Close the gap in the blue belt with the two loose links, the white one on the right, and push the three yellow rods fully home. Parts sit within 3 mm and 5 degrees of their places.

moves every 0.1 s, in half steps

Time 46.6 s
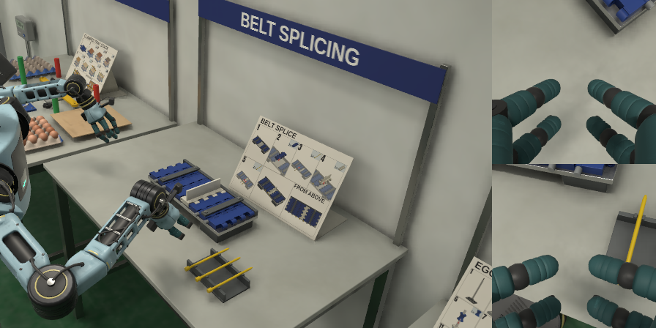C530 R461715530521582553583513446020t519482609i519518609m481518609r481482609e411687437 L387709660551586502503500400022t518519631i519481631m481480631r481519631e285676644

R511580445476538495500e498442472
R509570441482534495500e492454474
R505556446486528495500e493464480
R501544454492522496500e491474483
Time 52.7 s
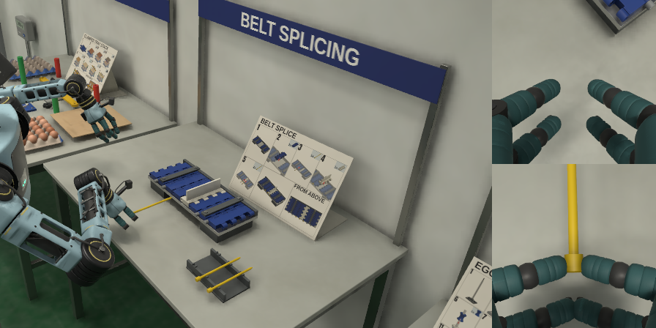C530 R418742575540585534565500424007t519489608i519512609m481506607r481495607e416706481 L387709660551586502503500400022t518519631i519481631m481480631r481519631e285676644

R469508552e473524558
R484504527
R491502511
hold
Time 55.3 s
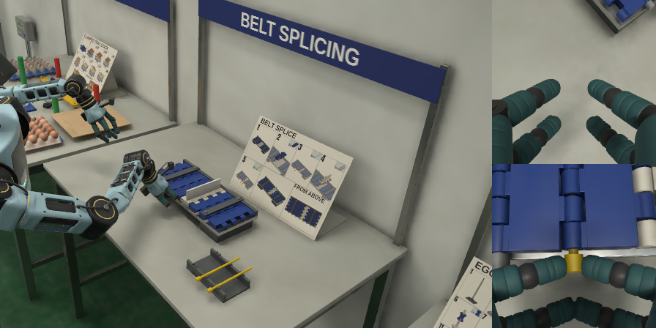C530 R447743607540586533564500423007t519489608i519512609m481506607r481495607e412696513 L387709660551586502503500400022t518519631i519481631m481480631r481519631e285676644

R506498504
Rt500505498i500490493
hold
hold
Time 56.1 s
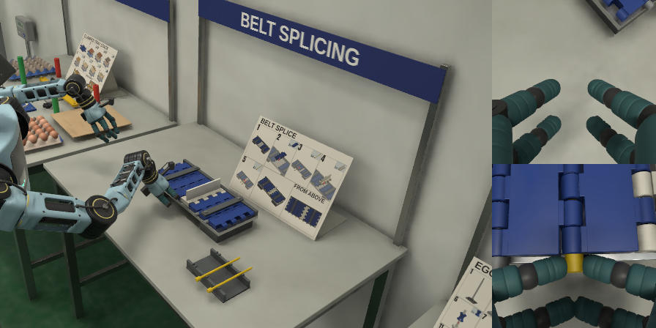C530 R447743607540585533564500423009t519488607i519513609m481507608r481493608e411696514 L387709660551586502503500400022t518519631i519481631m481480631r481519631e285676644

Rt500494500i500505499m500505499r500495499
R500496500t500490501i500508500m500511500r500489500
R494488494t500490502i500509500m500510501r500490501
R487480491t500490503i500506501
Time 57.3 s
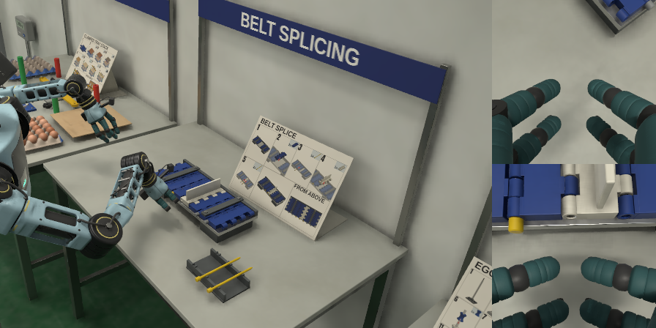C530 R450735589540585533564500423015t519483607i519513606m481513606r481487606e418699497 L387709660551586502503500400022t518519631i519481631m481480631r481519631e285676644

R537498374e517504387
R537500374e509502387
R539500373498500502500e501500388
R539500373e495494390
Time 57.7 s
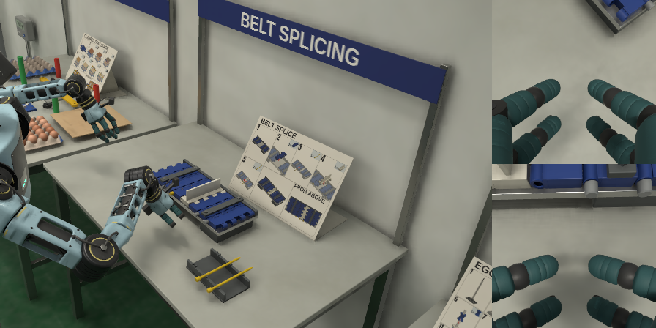C530 R457735568540586533564500423020t519482609i519518609m481518609r481482609e421700477 L387709660551586502503500400022t518519631i519481631m481480631r481519631e285676644

R539500373e490490390
R537500374e484484393
R537500374498498502500
R539500373
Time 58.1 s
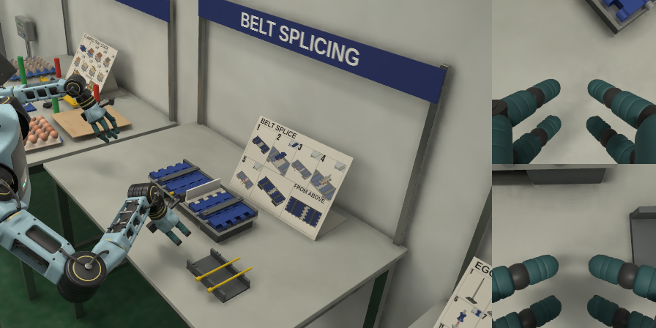C530 R463735547539586533564500424020t519482609i519518609m481518609r481482609e418697459 L387709660551586502503500400022t518519631i519481631m481480631r481519631e285676644

R539500373
R539500373
R537500374
R537504378e463460424
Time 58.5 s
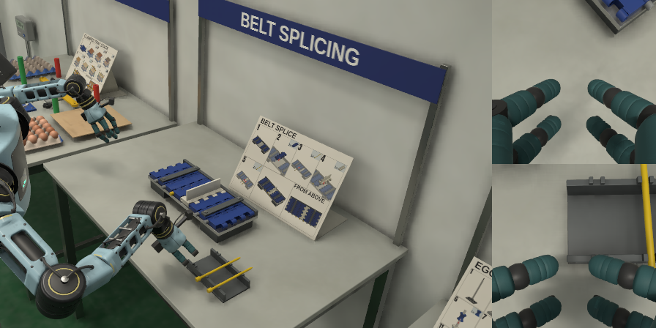C530 R470736525538586533565500424020t519482609i519518609m481518609r481482609e412693442 L387709660551586502503500400022t518519631i519481631m481480631r481519631e285676644

R533516386
R530530396498500502500
R521538423
R513536447
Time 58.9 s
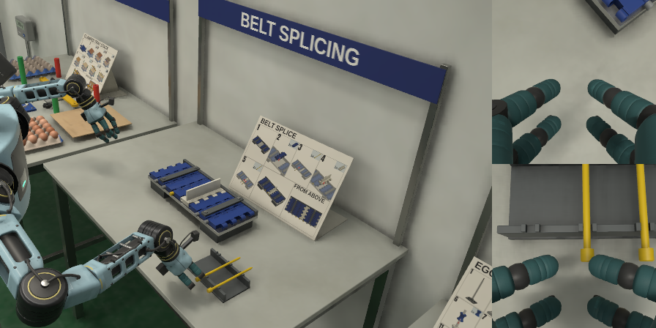C530 R476741509537587532565500424020t519482609i519518609m481518609r481482609e407688433 L387709660551586502503500400022t518519631i519481631m481480631r481519631e285676644

R506524474
hold
hold
hold
R504510502
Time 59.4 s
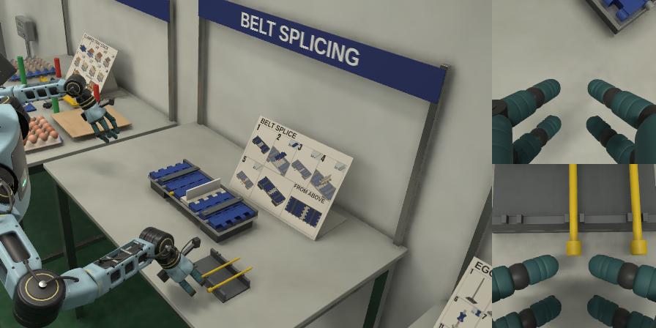C530 R476743507537587532565500424020t519482609i519518609m481518609r481482609e406688432 L387709660551586502503500400022t518519631i519481631m481480631r481519631e285676644

R508520506
R511530509
R511530509
R506520506
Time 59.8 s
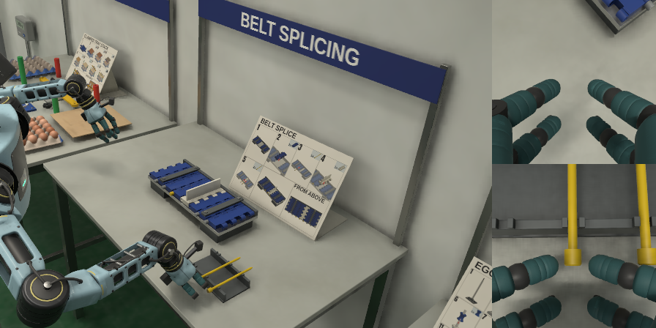C530 R478747508537587532565500424020t519482609i519518609m481518609r481482609e407690434 L387709660551586502503500400022t518519631i519481631m481480631r481519631e285676644

hold
hold
Rt500505500i500495500m500495500r500505500
hold
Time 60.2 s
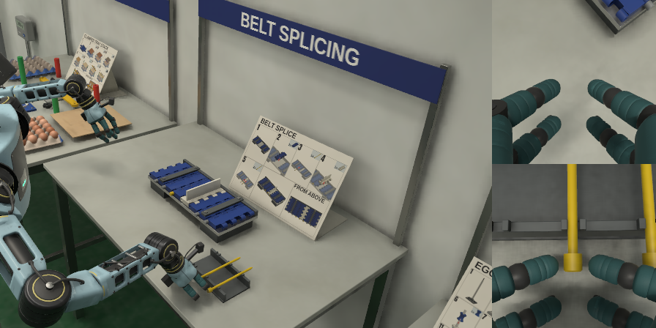C530 R479748509537587532565500424019t519483609i519517609m481517609r481483609e407691435 L387709660551586502503500400022t518519631i519481631m481480631r481519631e285676644

Rt500505500i500495500m500495500r500505500
Rt500505500i500495500m500495500r500505500
Ri500497500m500495500r500505500
Rt500500499i500501500m500495500r500505500
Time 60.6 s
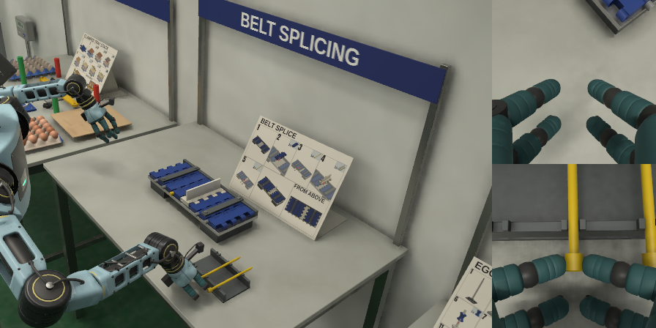C530 R479748509537587532565500424009t519488610i519513610m481511609r481489609e407691435 L387709660551586502503500400022t518519631i519481631m481480631r481519631e285676644

Rt500499499m500495500r500505500
Ri500500499m500495500r500505500
Rt500502499i500497498m500499499r500501499
Rt500504498i500494497m500497497r500503497
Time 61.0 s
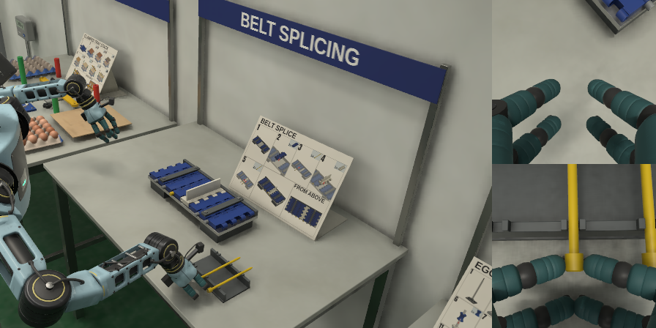C530 R479748509537587532565500424011t519487609i519514609m481507609r481493609e407691435 L387709660551586502503500400022t518519631i519481631m481480631r481519631e285676644

Rt500507496i500491494m500494494r500506494
Rt500507495i500490493m500493493r500508493
Ri500490494m500493495
Rt500506496r500507495
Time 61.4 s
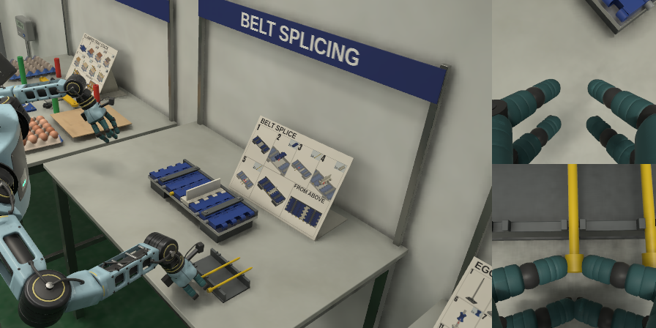C530 R479748509537587532565500424007t519489608i519512608m481506607r481495607e407691435 L387709660551586502503500400022t518519631i519481631m481480631r481519631e285676644

hold
R498492498
R496478498
R484460499
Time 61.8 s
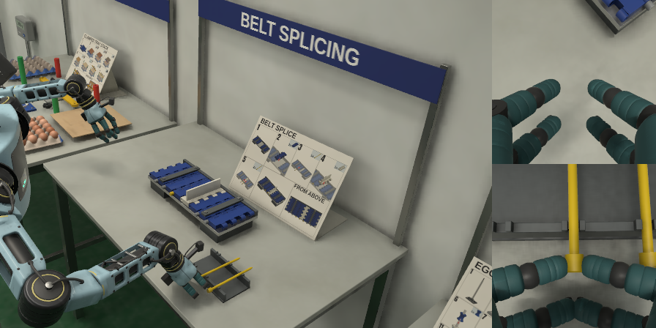C530 R478746509537587532565500424007t519489608i519512609m481506607r481495607e407690434 L387709660551586502503500400022t518519631i519481631m481480631r481519631e285676644

R460444502
R437448522502500498500
R423466551
R418488577
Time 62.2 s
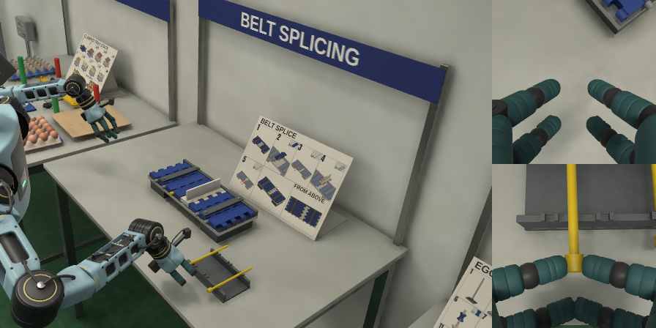C530 R468739514539586532565500424007t519489608i519512609m481506607r481495607e405688431 L387709660551586502503500400022t518519631i519481631m481480631r481519631e285676644

R417500593502500500500e518530533
R418502597502500498500
R416502597
R414502597
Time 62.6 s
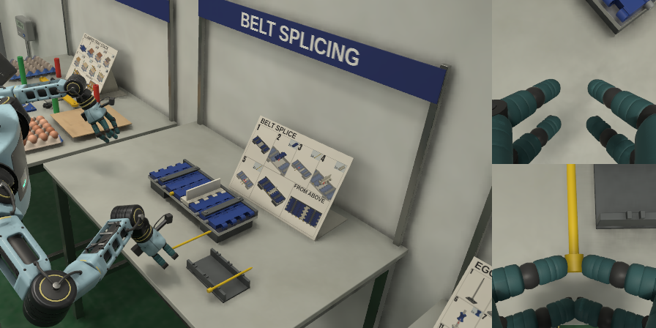C530 R454739530540586533565500424007t519489608i519512609m481506607r481495607e408694438 L387709660551586502503500400022t518519631i519481631m481480631r481519631e285676644

R416502597502500498500
R415502595
R415502595504498498500e517544581
R417502595e513542587
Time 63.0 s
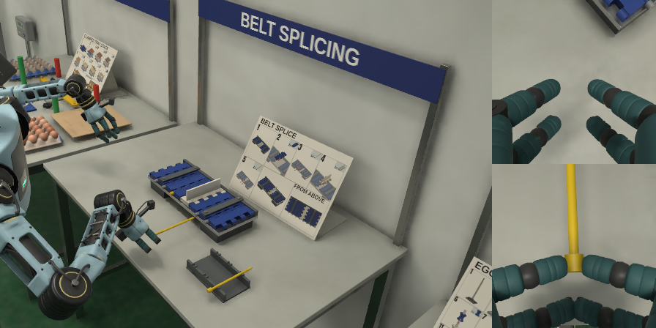C530 R439740547540585534565500424007t519489608i519512609m481506607r481495607e411703451 L387709660551586502503500400022t518519631i519481631m481480631r481519631e285676644

R421504595e510538594
R429508594502500498500e504538600
R435510592e500532600
R447512581e497526588
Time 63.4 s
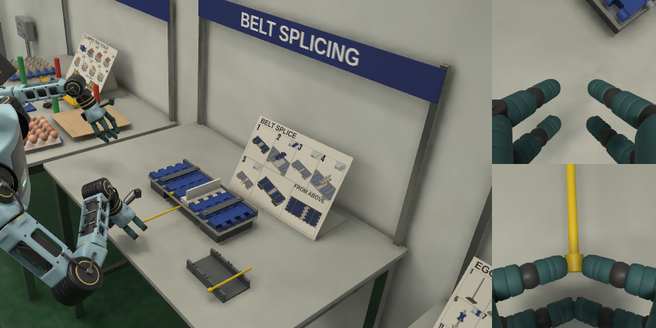C530 R427742563541584534565500424007t519489608i519512609m481506607r481495607e412709467 L387709660551586502503500400022t518519631i519481631m481480631r481519631e285676644

R460510564
R476506539
R487502519
hold
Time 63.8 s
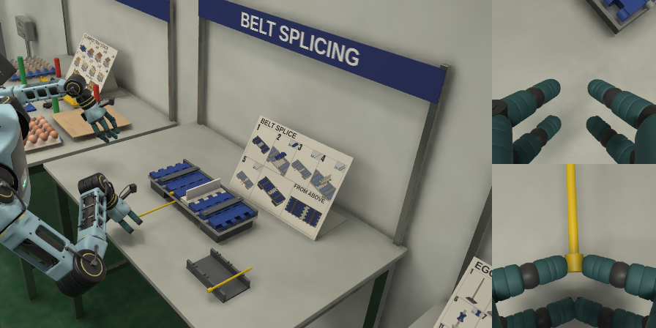C530 R423743570541584534565500424007t519489608i519512609m481506607r481495607e411711477 L387709660551586502503500400022t518519631i519481631m481480631r481519631e285676644

hold
hold
R506498504500502500500
R510498507500504500500
R517498513
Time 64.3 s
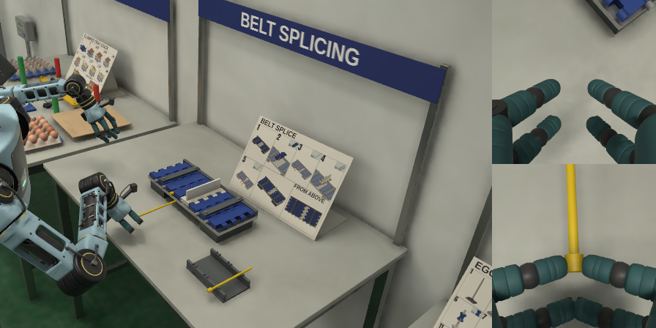C530 R424743571541584534564500423007t519489608i519512609m481506607r481495607e411712478 L387709660551586502503500400022t518519631i519481631m481480631r481519631e285676644

R521500515
R523498519
R527498522
R538498530
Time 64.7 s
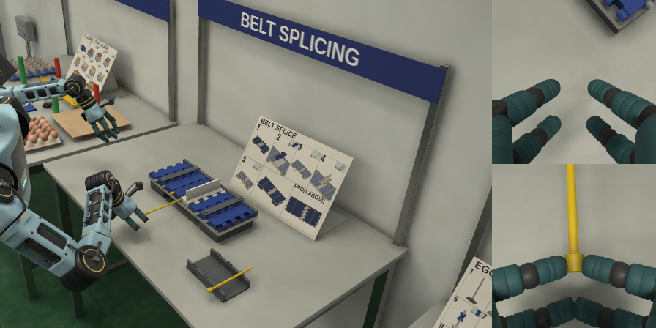C530 R428743574542585534563500423007t519489608i519512609m481506607r481495607e412711481 L387709660551586502503500400022t518519631i519481631m481480631r481519631e285676644

R551498541502502500500e512484539
R561498548e515478547
R565498554
R567496554
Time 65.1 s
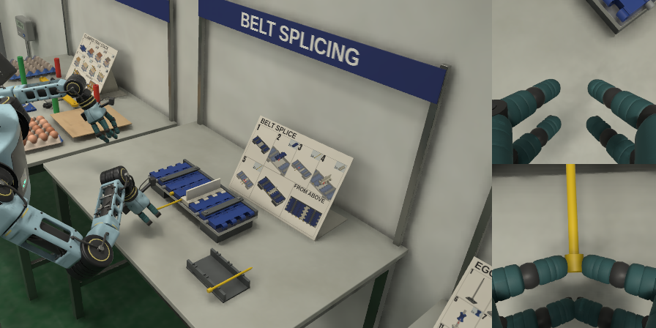C530 R438743583542585533563500422007t519489608i519512609m481506607r481495607e414708488 L387709660551586502503500400022t518519631i519481631m481480631r481519631e285676644

R567496554
R567496554
R565496552
R555496545
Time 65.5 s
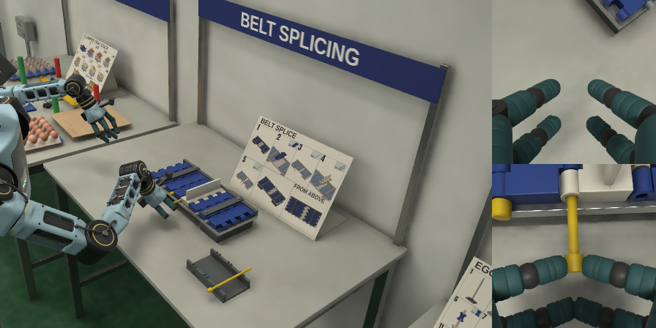C530 R449743593541585533563500422007t519489608i519512609m481506607r481495607e414704499 L387709660551586502503500400022t518519631i519481631m481480631r481519631e285676644

R542496534
R527498520
R517498511
R510498505
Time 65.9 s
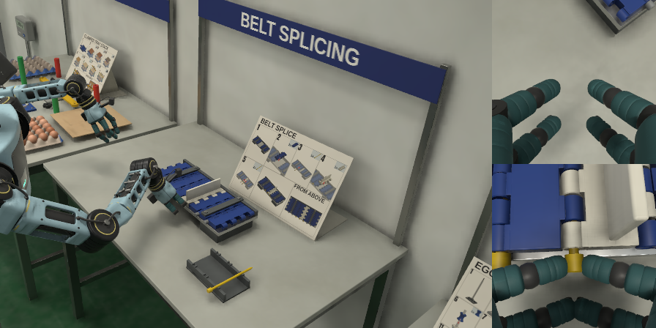C530 R455743598541585533563500422007t519489608i519512609m481506607r481495607e414701505 L387709660551586502503500400022t518519631i519481631m481480631r481519631e285676644

R506498504
hold
hold
Rt500505498i500490493
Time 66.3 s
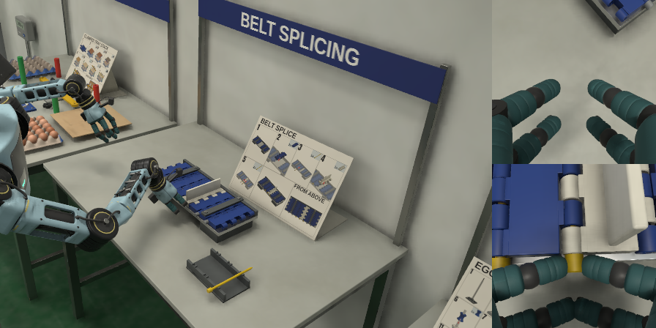C530 R456743598542584534563500422007t519489608i519512609m481506607r481495607e414700505 L387709660551586502503500400022t518519631i519481631m481480631r481519631e285676644

hold
hold
Rt500503499i500495497m500497498r500503498
R502498500t500500499i500500501m500499500r500500501e504492502
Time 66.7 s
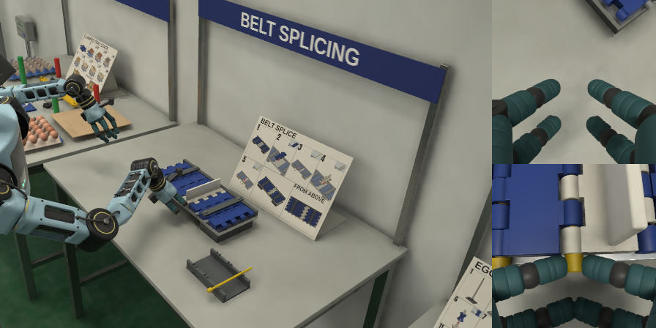C530 R456742598542584534563500422007t519489608i519512609m481506607r481495607e414700505 L387709660551586502503500400022t518519631i519481631m481480631r481519631e285676644

Rt500498500i500502500m500502500r500498500
Rt500495500i500504500m500504500r500496500
R502500500t500491501i500508500m500511500r500489500
R500498498t500490501i500509500
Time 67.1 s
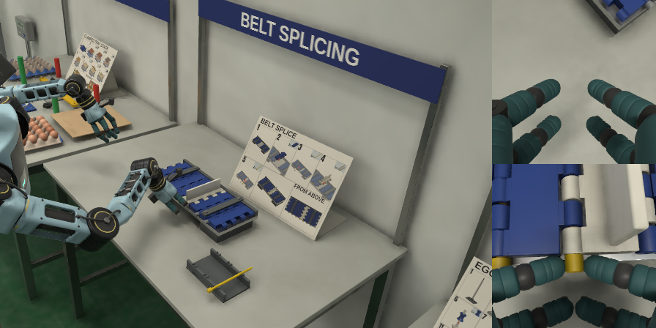C530 R456742598542584534563500422014t519486607i519515608m481510608r481490608e414700505 L387709660551586502503500400022t518519631i519481631m481480631r481519631e285676644

R496490494t500491502i500509501m500508501r500491501
R489480491t500493502i500505500m500505501
R483472485i500499500
R481470479t500503501i500495500m500501501r500500501
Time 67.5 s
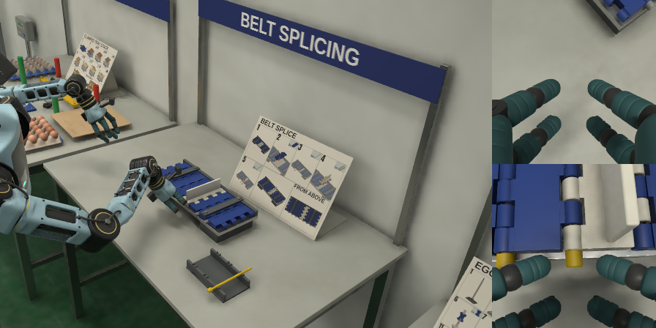C530 R455740597542584534563500422031t519476609i519523609m481518609r481482609e415700504 L387709660551586502503500400022t518519631i519481631m481480631r481519631e285676644

R488474473t500504498i500495498m500495498r500505498
R502480460t500505499i500497500m500499500r500501500
R516484435t500504498i500495498m500495498r500505498
R529488408498498502500t500506497i500490495m500491495r500508495e519504421
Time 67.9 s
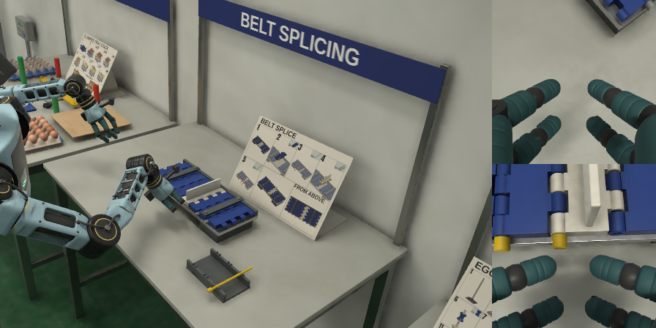C530 R454736591542584534563500422021t519481608i519518608m481516608r481484608e417701497 L387709660551586502503500400022t518519631i519481631m481480631r481519631e285676644

R535492386t500501501i500500501m500502501r500498501e518504401
R537494376e514500393
R538498372498500502500
R538498372
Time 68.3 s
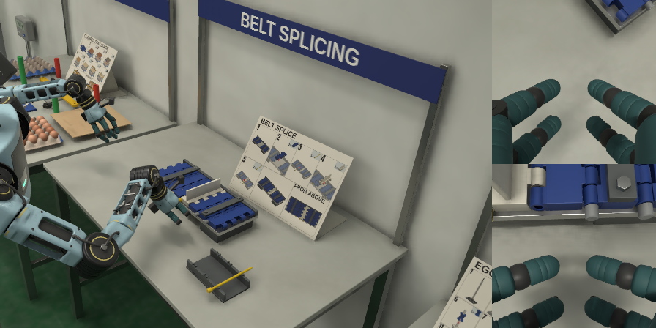C530 R461735571541585534564500423018t519482609i519517609m481517608r481484608e419702479 L387709660551586502503500400022t518519631i519481631m481480631r481519631e285676644

R539500373
R539498373498500502500
R539500373498498502500e486480401
R538500372e482474403
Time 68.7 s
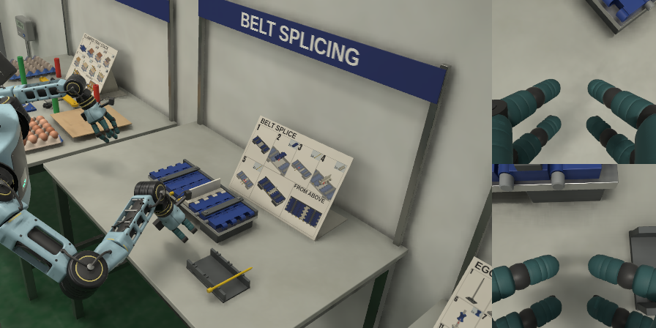C530 R468735550540585533564500423019t519482609i519518609m481518609r481482609e417700461 L387709660551586502503500400022t518519631i519481631m481480631r481519631e285676644

R538498372e478470407
R538498372498500502500
R539498373
R539500373
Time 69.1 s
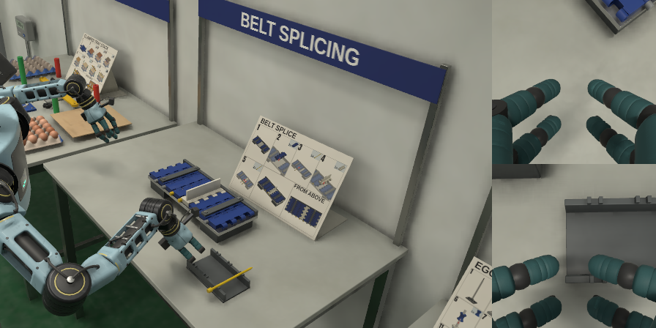C530 R475735529539586533564500423019t519482609i519518609m481518609r481482609e413695446 L387709660551586502503500400022t518519631i519481631m481480631r481519631e285676644

R539500373498500502500
R537504376
R535516384
R532530396498498500500
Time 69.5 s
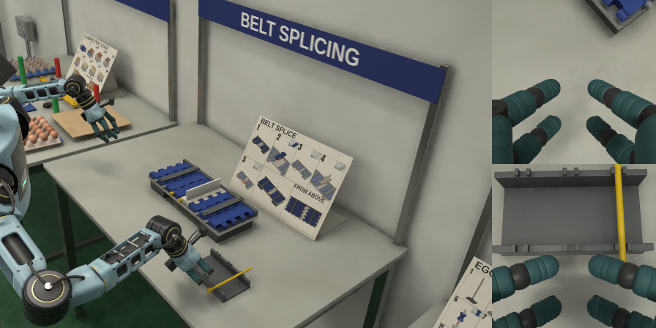C530 R482736508538586533565500424019t519482609i519518609m481518609r481482609e407690435 L387709660551586502503500400022t518519631i519481631m481480631r481519631e285676644

R523536420
R515536447
R506524474
hold
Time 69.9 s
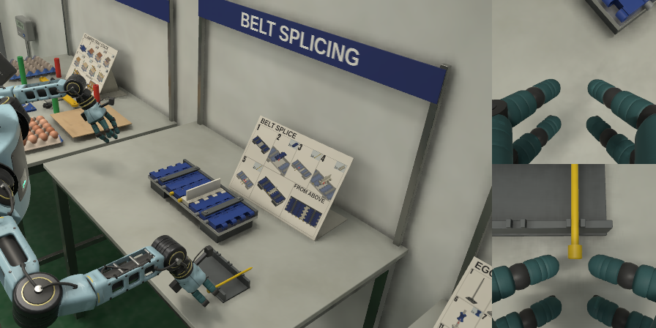C530 R486742497538587533565500424019t519482609i519518609m481518609r481482609e405689432 L387709660551586502503500400022t518519631i519481631m481480631r481519631e285676644

hold
R498500498
hold
hold
R500512502
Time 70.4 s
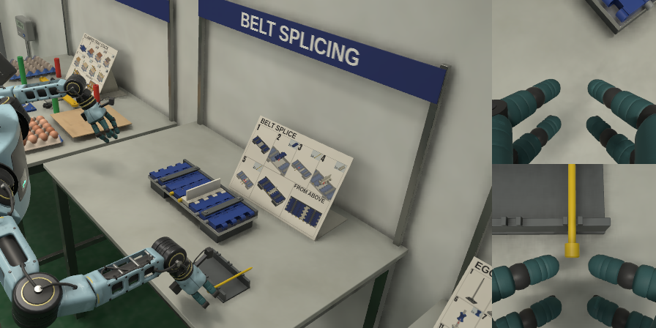C530 R486742496538587532565499424019t519482609i519518609m481518609r481482609e405690432 L387709660551586502503500400022t518519631i519481631m481480631r481519631e285676644

R502524506500502502500e507506510
R507534510
R509532510
R506522506
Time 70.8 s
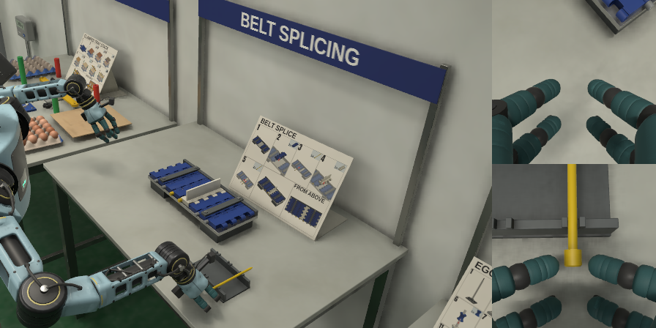C530 R487748498537587532565500424019t519482609i519518609m481518609r481482609e406691434 L387709660551586502503500400022t518519631i519481631m481480631r481519631e285676644

R502510504
hold
Rt500505500i500495500m500495500r500505500
hold
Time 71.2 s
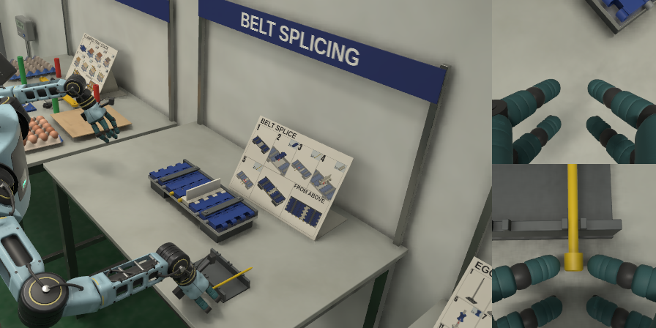C530 R487749498538587532565500424016t519484609i519516609m481516609r481484609e406692435 L387709660551586502503500400022t518519631i519481631m481480631r481519631e285676644

Rt500505500i500495500m500495500r500505500
Rt500505500i500495500m500495500r500505500
Rt500501500i500499500m500495500r500505500
Rt500500499i500500499m500495500r500505500
